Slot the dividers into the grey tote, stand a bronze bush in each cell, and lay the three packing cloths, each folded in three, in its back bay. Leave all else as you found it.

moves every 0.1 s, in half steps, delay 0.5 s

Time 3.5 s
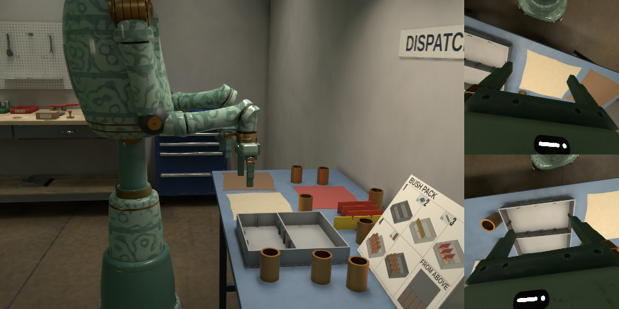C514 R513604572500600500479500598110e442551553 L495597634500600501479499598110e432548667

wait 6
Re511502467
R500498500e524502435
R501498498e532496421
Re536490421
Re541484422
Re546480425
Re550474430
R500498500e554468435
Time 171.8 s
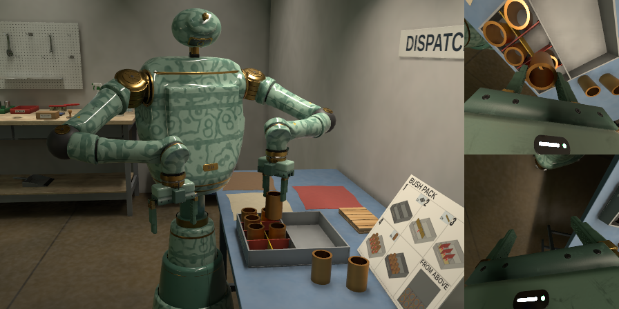C514 R461624522500600500584500554110e388562522 L538617568500600500577499436055e584562621

L501518503e497510505
L499510502e498506503
Le499502502
hold
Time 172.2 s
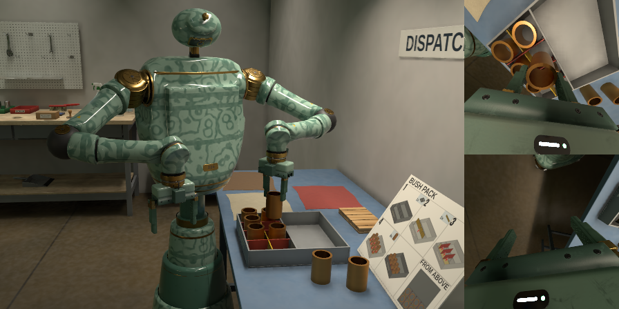C514 R461624522500600500584500554110e388562522 L539621577501600500577499436055e587563630

hold
L500498500
L500502500
L499504502
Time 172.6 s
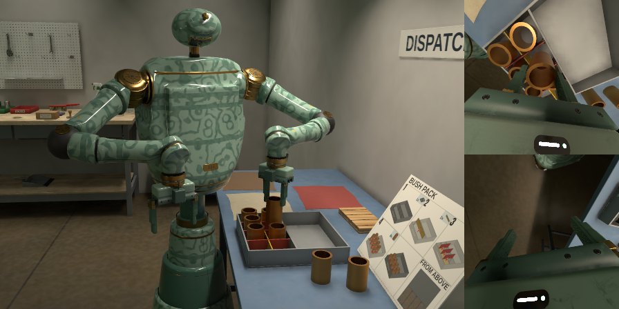C514 R461623522500600500584500554110e388562522 L539626578501600500577500436055e586566632

L499506502
L499506502
L499506502
L500506500
L500506500
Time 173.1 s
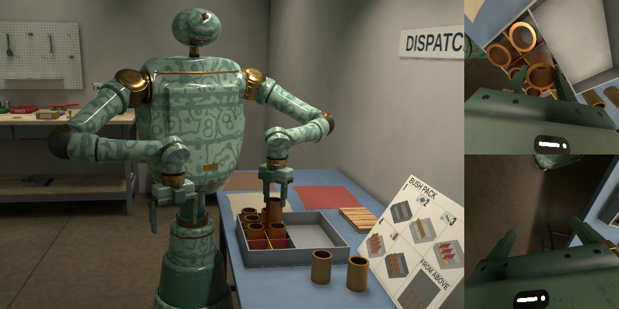C514 R461624522500600500584500554110e388562522 L539626577501600500577499436055e586567632

L498506499
L497506501
L499506502
L499508502
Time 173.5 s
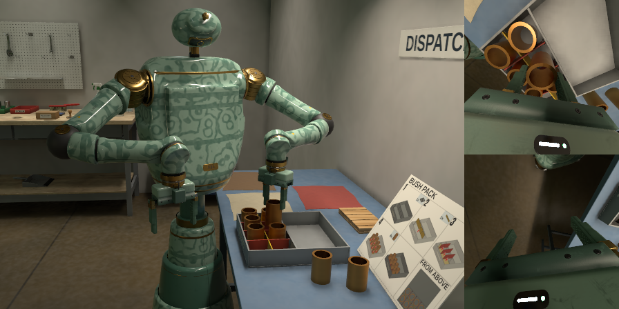C514 R461624522500600500584500554110e388562522 L539629578501600500577500436055e585568632

L499508502
L499506502
L500504500
L500506500
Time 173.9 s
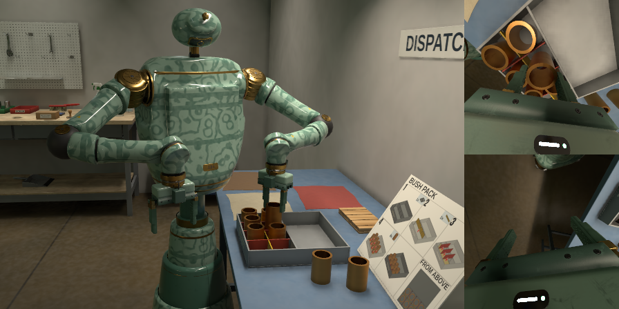C514 R461624522500600500584500554110e388562522 L539631577501600500577499436055e585569632

L499506502
L499506502
L499506502
L500508500
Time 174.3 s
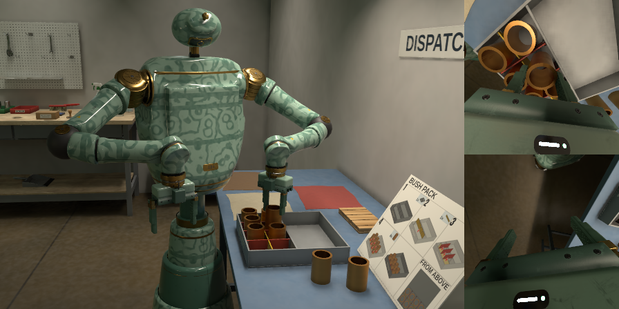C514 R461624522500600500584500554110e388562522 L539633577501600500577499436055e584570633

L500506500
L499506502
L499506502
L499506502
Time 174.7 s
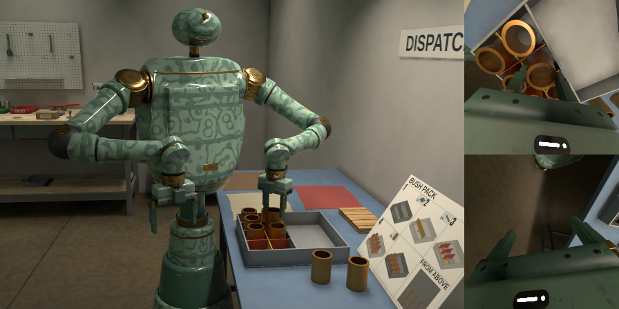C514 R461624522500600500584500554110e388562522 L539636577501600500577500436055e583571633

L500506500
L500506500
L499506502
L499506502
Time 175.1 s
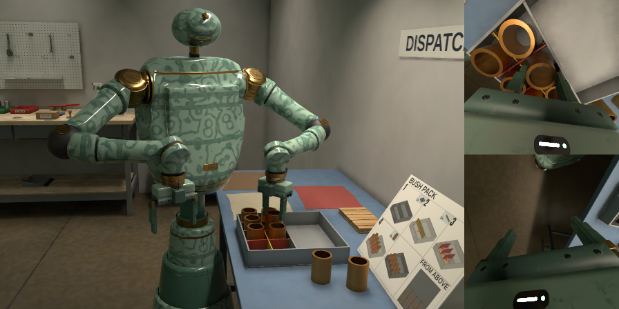C514 R461624522500600500584500554110e388562522 L539638577501600500577499436055e583573633

L499506502
L500506500
L500506500
L499494502
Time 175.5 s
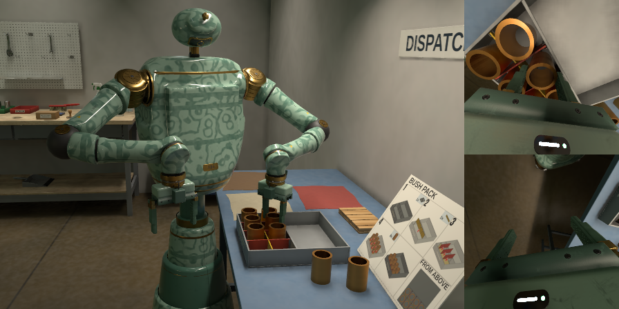C514 R461624522500600500584500554110e388562522 L539641577501600500577499436055e582574634

hold
hold
hold
hold
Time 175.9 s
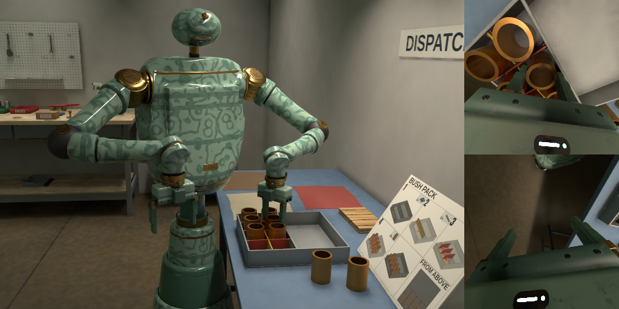C514 R461623522500600500584500554110e388562522 L539642577501600500577499436055e582575634

hold
L500500500499500502513
hold
hold
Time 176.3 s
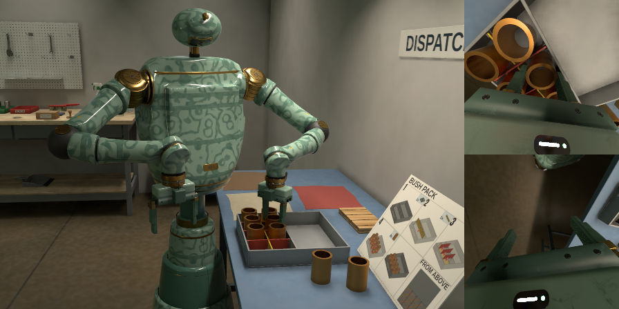C514 R461624522500600500584500554110e389562522 L539642577501600500577499436055e582575634

hold
hold
hold
L499494502
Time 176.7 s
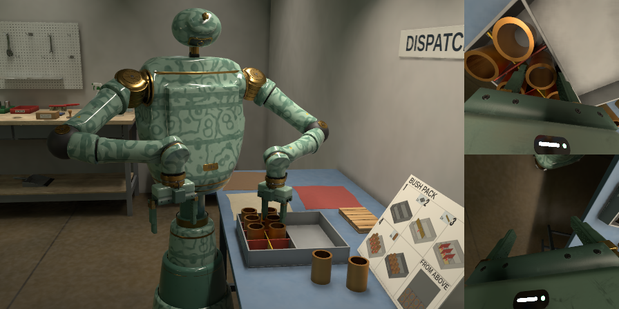C514 R461623522500600500584500554110e388562522 L539642577500600499577500436068e582575634

L499486502500500500503
L504478500
L508470498501500498505
L514460497
L519454495500500500506
L523458493
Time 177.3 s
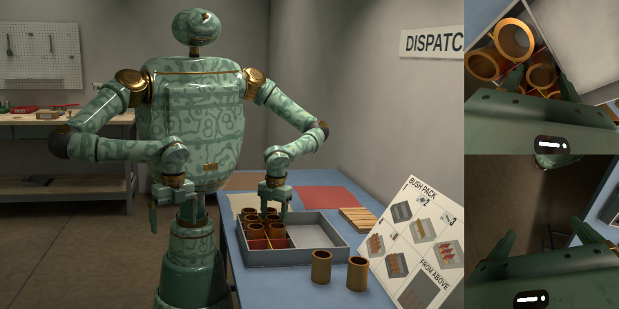C514 R461624522500600500584500554110e388562522 L539641577500600499577500436068e582574634

L523466493500500500503
L519474493
L513482494
hold
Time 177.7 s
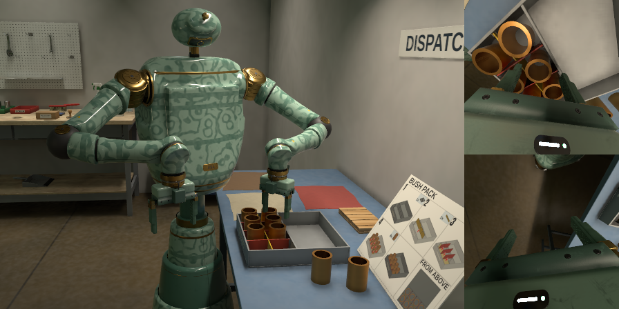C514 R461624522500600500584500554110e388562522 L541633577500600500577499436082e585569634

L502498501
hold
hold
hold
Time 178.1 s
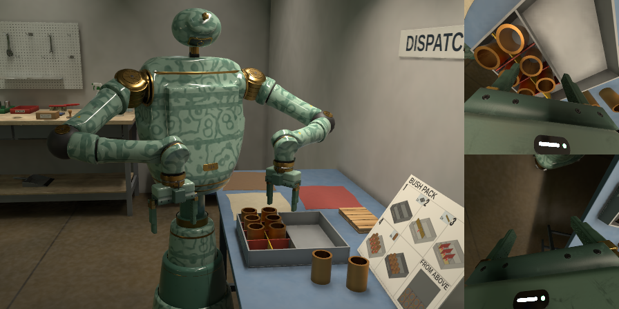C514 R461624522500600500584500554110e388562522 L545627575500600499577499436085e587566634

B503499500
B507496500
B512493500
B517491500
B521489500
B525488499
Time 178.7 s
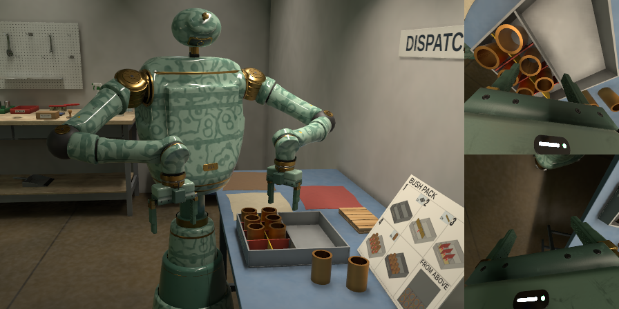C514 R461623522500600500584500554110e389562521 L546627575500600500577500436085e587565634

B527486499
B528485500
B529485500
B529486500
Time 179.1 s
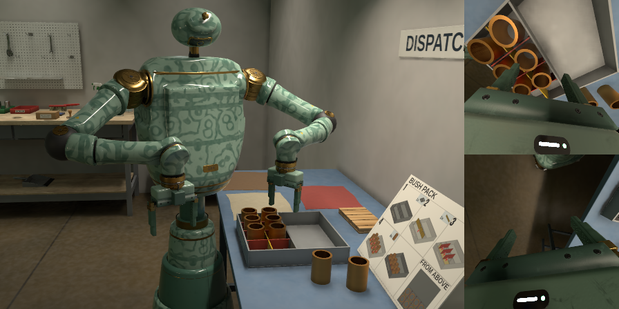C514 R461623516500600500584500554110e389562516 L546627570500600499577499436085e588565629

B527487500
B524488499
B520489499
L499498502 B516491500
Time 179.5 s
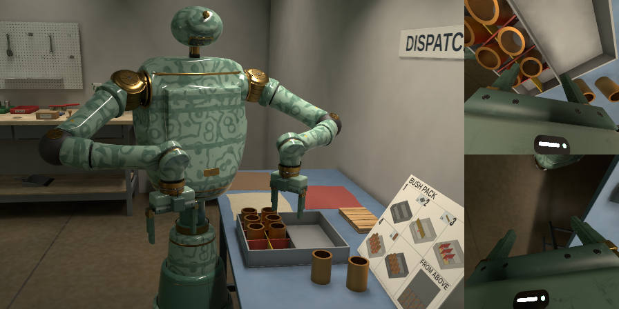C514 R462624504500600500584500554110e390562504 L547627557500600500577500436085e589565616

B511494500
B506497500
hold
hold
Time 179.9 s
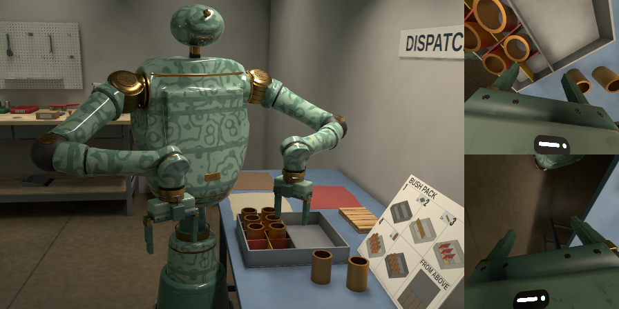C514 R464624490500600500584500554110e391562489 L549627543500600500577500436085e590565601

hold
hold
hold
hold
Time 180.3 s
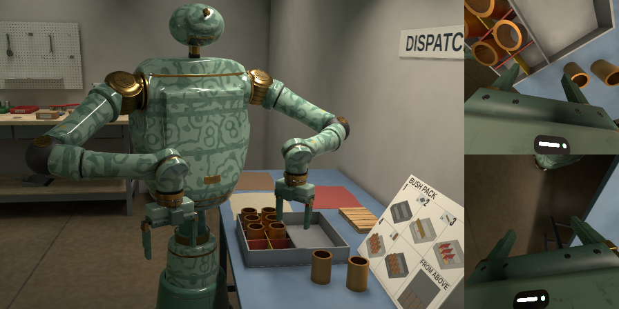C514 R464624485500600500584500554110e391562486 L549627539500600500577500436085e590565598

L500500500
L508500491
L518502478500500500497
L532504459
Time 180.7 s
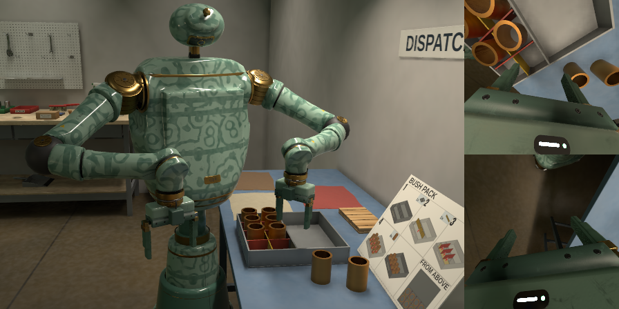C514 R464624485500600500584500554110e391562486 L549627539500600500577500436085e590565598

L543504442
L552506431
L554508430500500500495
L550514437
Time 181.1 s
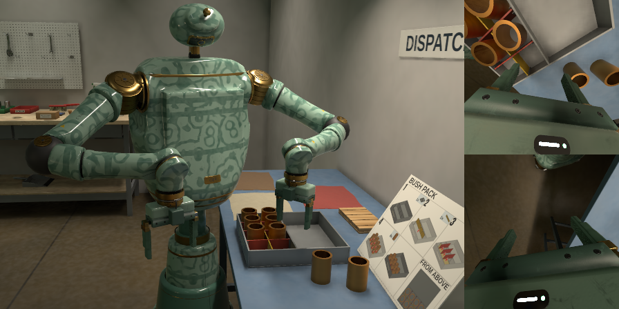C514 R464623486500600500584500554110e391562486 L549627538500600500577500436085e590565597

L541522448
L526536465
L513546482498500499496
L504546493
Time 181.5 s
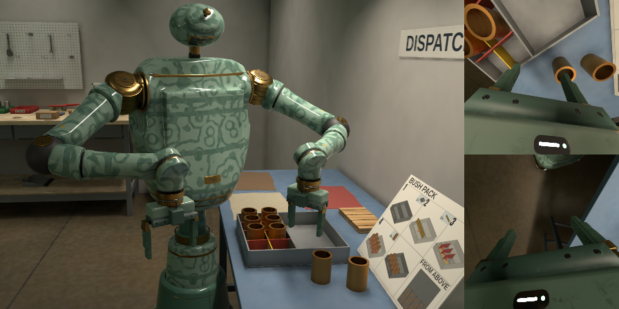C514 R464623486500600500584500554110e391562486 L558628527500600500577500436082e589565592

L500542500
L499532502
L499522502
hold
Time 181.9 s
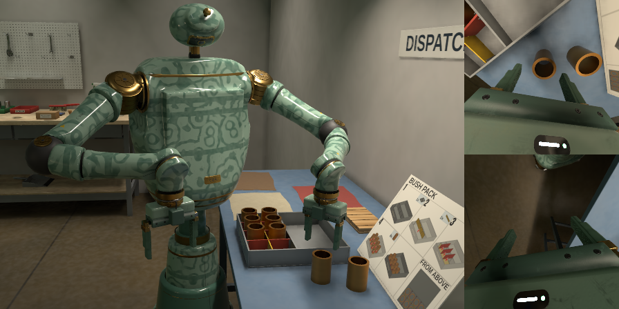C514 R464624485500600500584500554110e391562486 L567633516500600501577501436077e584567585

hold
hold
L500500500500500500460
L500500500500500500460
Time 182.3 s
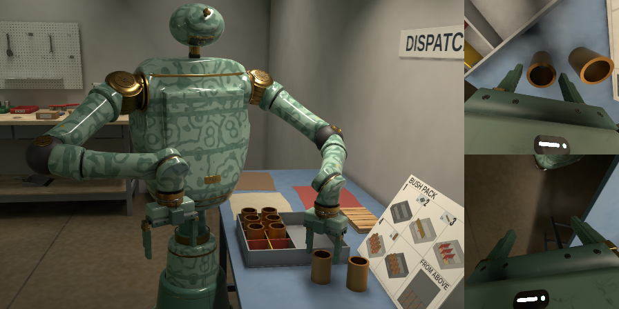C514 R464624486500600500584500554110e391562486 L567642515500600500577501436073e581571584

L499500502500500500460
L500500500498500499490
L500500500500500500490
L500500500500500500490
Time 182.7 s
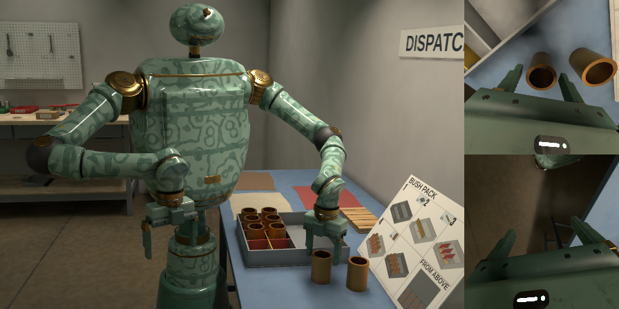C514 R464624486500600500584500554110e391562486 L567643515500600500577500436073e581572584

hold
hold
hold
hold
L500492500
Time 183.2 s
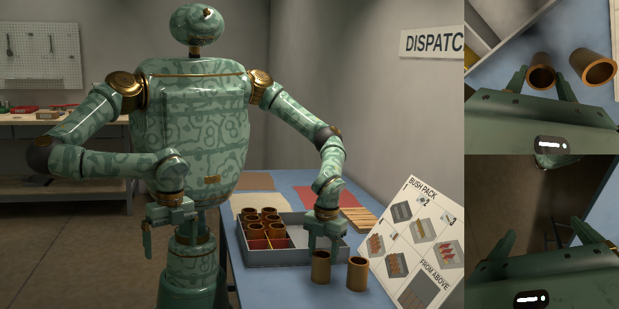C514 R464623486500600500584500554110e391562486 L567643515500600500577500436056e581572584

L500480500
L500462500
L500448500
L500434500
L500426500
L497424501
L493430503
L482440510
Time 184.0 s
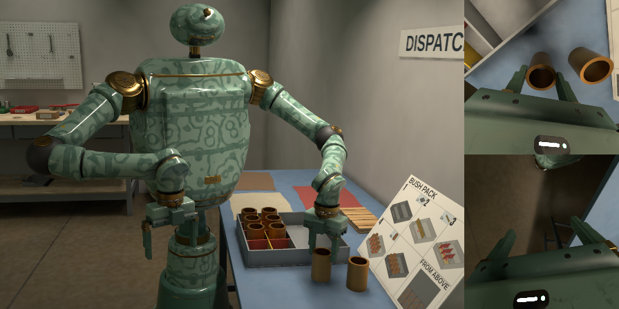C514 R464624485500600500584500554110e391562486 L567640515500600500577500436056e582570584

L471454517
L456470527
L441480534
L433488541
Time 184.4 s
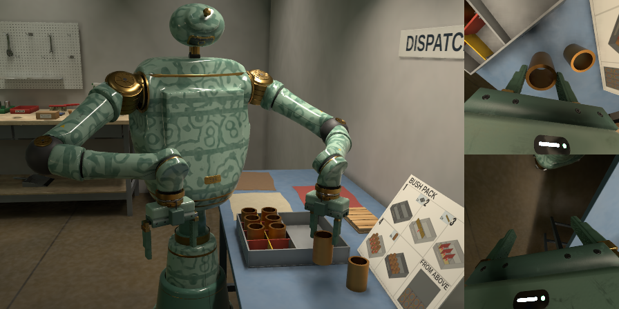C514 R464624485500600500584500554110e391562486 L567627515500600500577500436056e586564584

L431494544
L428496545
L428496545
L429494543
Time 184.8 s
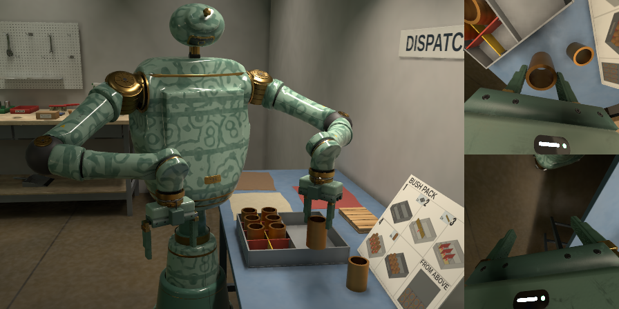C514 R464624485500600500584500554110e391562486 L561618519500600500577500436056e588559585

L429494543e490512489
L432498543e486514484
L438504537
L452510529
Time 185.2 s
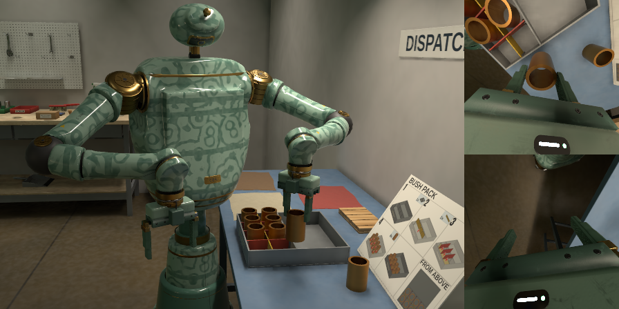C514 R464624485500600500584500554110e391562486 L547617527500600500577500436056e589559586

L464518520
L480524514
L491526506
L499520502
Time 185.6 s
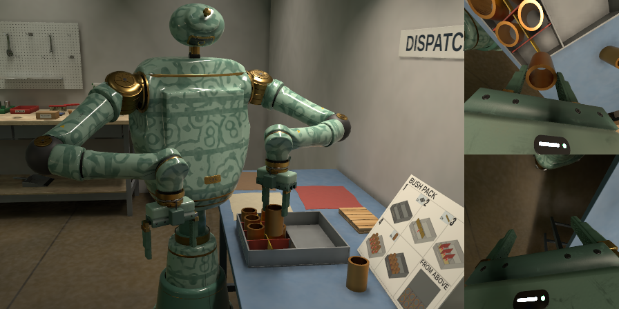C514 R464624486500600500584500554110e391562486 L531617537500600500577500436056e586562583

L499512502
hold
hold
hold
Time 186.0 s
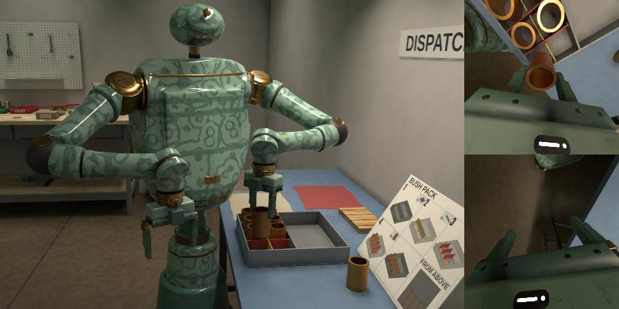C514 R464624485500600500584500554110e391562486 L525622541500600500577500436056e584565582

L500498500
L500502500
L500504500
L499506502
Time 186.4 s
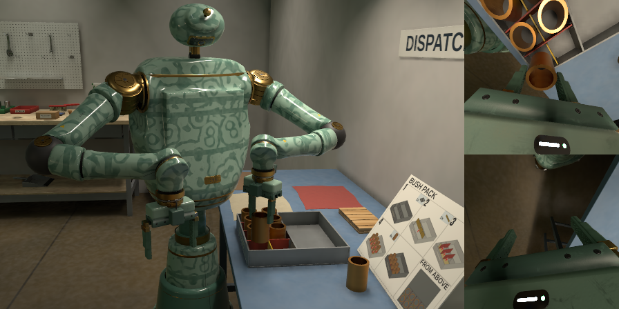C514 R464624485500600500584500554110e391562486 L525625541500600500577500436056e583568583

L499506502
L499506502
L500506500
L500508500
L500506500
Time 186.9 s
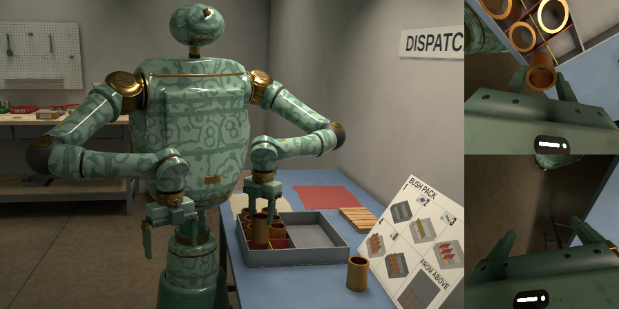C514 R464624485500600500584500554110e391562486 L525626541500600500577500436056e583568583

L499506502
L499506502
L499506502
L500506500
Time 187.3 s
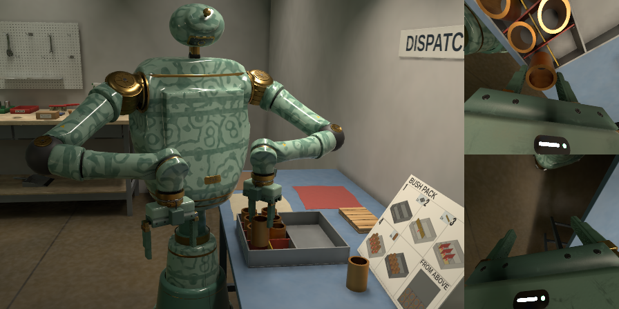C514 R464624485500600500584500554110e391562486 L525629541500600500577500436056e583570584

L500508500
L499508502
L499506502
L499506502
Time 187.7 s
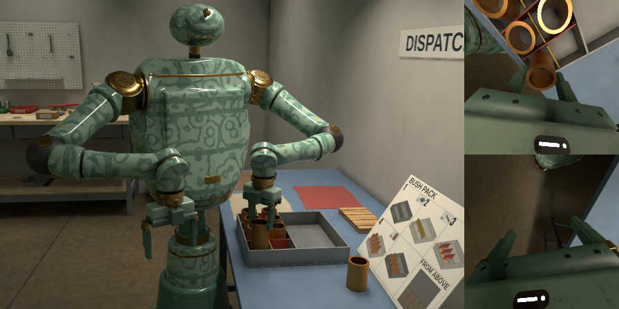C514 R464624485500600500584500554110e391562486 L525631541500600500577500436056e582571585

L500506500
L500506500
L500506500
L499506502
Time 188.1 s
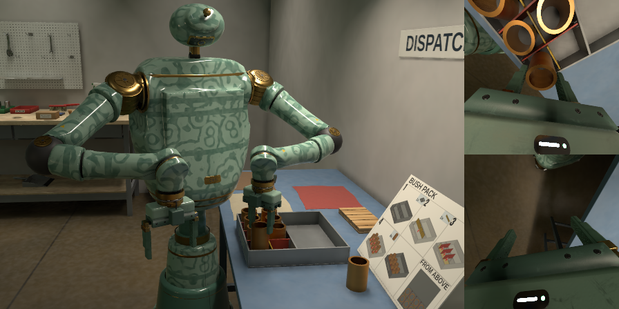C514 R464624485500600500584500554110e391562486 L525634541500600500577500436056e581573585

L499506502
L499506502
L500506500
L500506500
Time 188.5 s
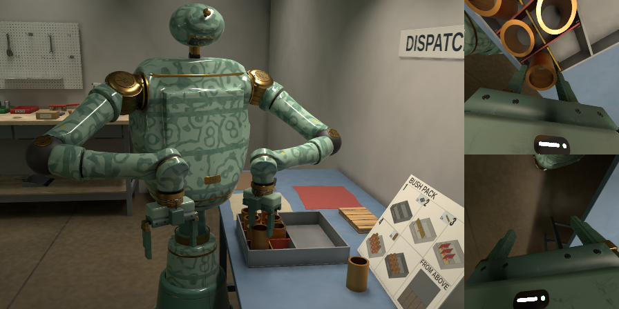C514 R464624485500600500584500554110e391562486 L525636541500600500577500436056e581574586

L499506502
L499508502
L499508502
L500506500
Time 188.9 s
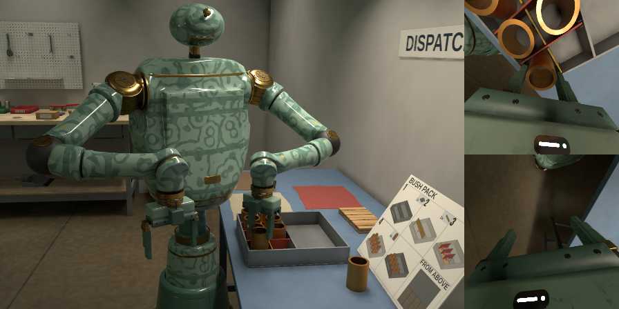C514 R464624485500600500584500554110e391562486 L525638541500600500577500436056e580575586

L500506500
L499506502
L499496502
hold
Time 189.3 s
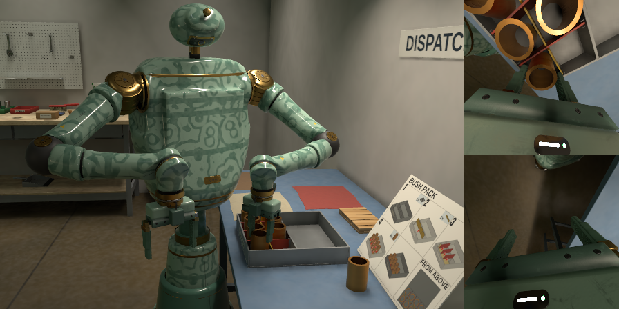C514 R464624486500600500584500554110e391562486 L525641541500600500577500436056e579577587

hold
hold
hold
hold
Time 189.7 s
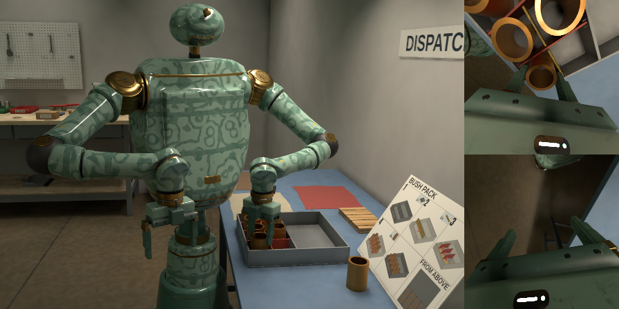C514 R464623486500600500584500554110e391562486 L525643541500600500577500436056e579577587

L500500500500500500512
hold
hold
hold
hold
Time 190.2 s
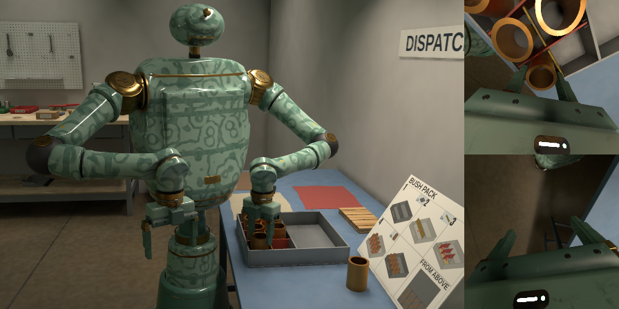C514 R464624486500600500584500554110e391562486 L525643541500600500577500436056e579577587

hold
L499490502
L500478500
L505464499
L516458493
L534464483
L552474473500500500503
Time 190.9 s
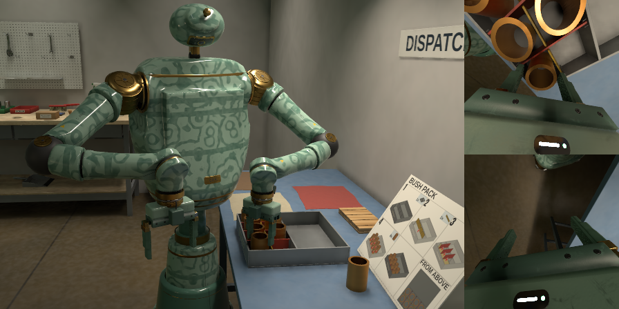C514 R464624486500600500584500554110e391562486 L525642541500600500577500436068e579577587

L566484465
L576492460500500500503
L580494457
L580496457
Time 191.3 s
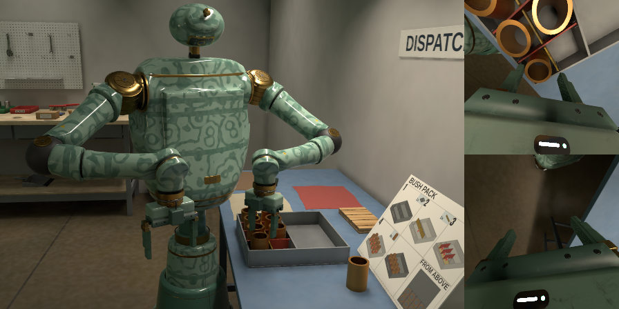C514 R464624486500600500584500554110e391562486 L527635540500600500577500436068e581573586

L580496457
L580494457
L580494457
L580496457501500498504
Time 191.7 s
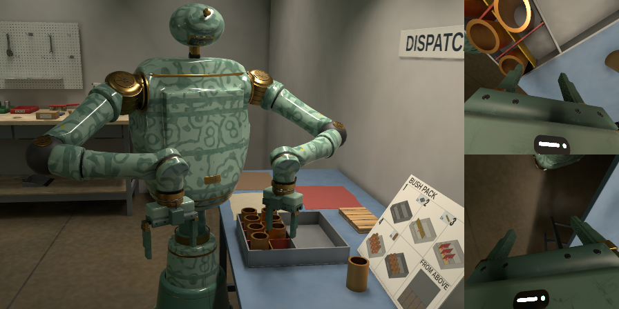C514 R464624486500600500584500554110e391562486 L542632532500600500577500436072e585568588

L578494456
L578494456
L578494456
L579496459
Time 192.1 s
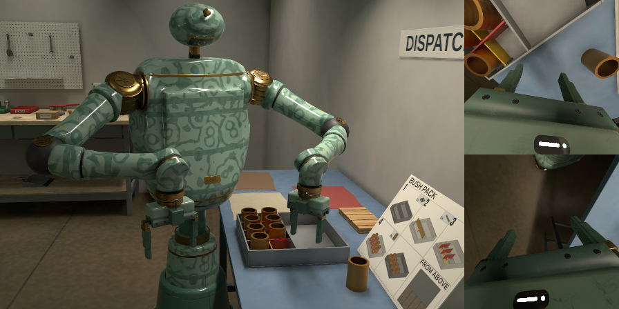C514 R464624486500600500584500554110e391562486 L558631523500600500577500436072e587565588

L567504464
L553518471
L533532480
L517544492498500499497
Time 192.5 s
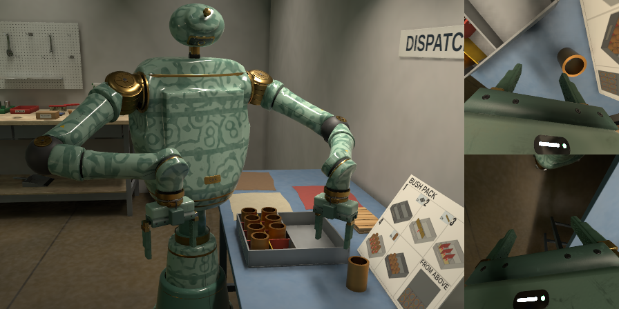C514 R464624485500600500584500554110e391562486 L575630514500600501577501436076e586563584

L504546498
L500542500
L498530499
L497520501
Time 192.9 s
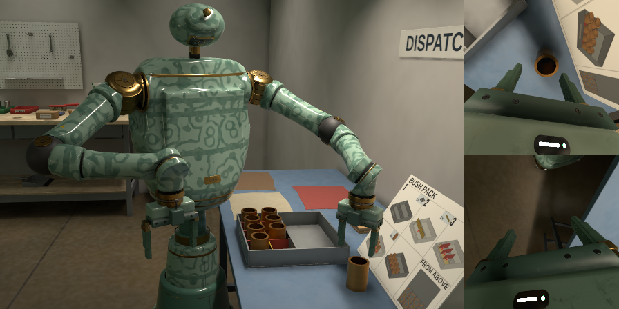C514 R464624485500600500584500554110e391562486 L589633506499600501577501436076e581563576

L499508502
hold
L500500500
hold
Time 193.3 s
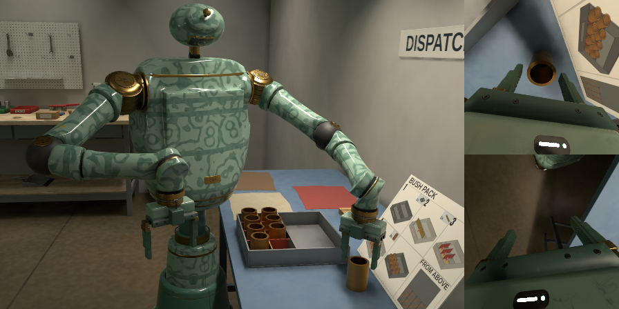C514 R464624486500600500584500554110e391562486 L590641506499600501577501436073e578566574

hold
L500498500500500500460
L499498502500500500460
L499498502500500500460
L500498500498500499490
